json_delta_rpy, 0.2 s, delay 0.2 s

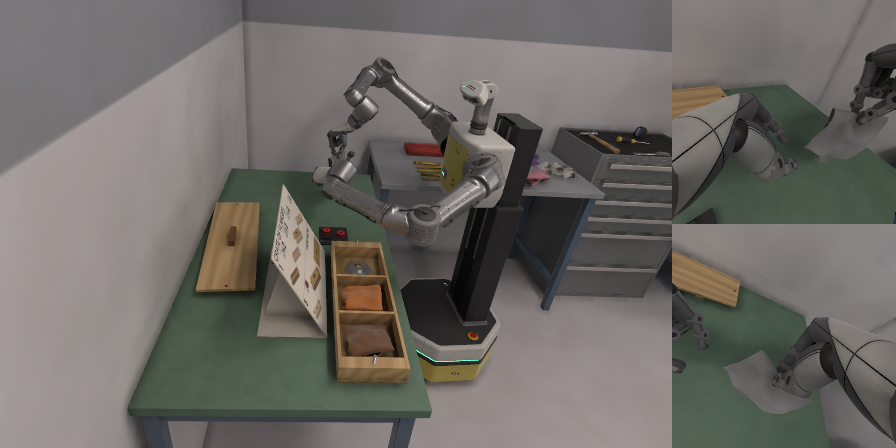R 602 -93 223, 0 0 -100, 90 -43 0, 0, tips 17 39 135, 18 55 136, 7 49 68, -11 47 60. L 641 34 164, -33 -69 -65, -90 43 0, 14, tips 15 -29 134, 16 -72 135, 7 -47 80, -11 -43 71. Base. Camera 828 1554 866, -13 -85 -51, -99 11 7

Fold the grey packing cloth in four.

{"left": {"position": {"x": -0.1, "y": -2.6, "z": 0.3}, "rotation": {"roll": -0.8, "pitch": 0.6, "yaw": -0.8}, "grip": 0.05, "thumb": {"thumb_x": 0.8, "thumb_y": -4.5, "thumb_z": -1.0}, "index": {"index_x": 0.5, "index_y": 3.6, "index_z": -0.8}}}
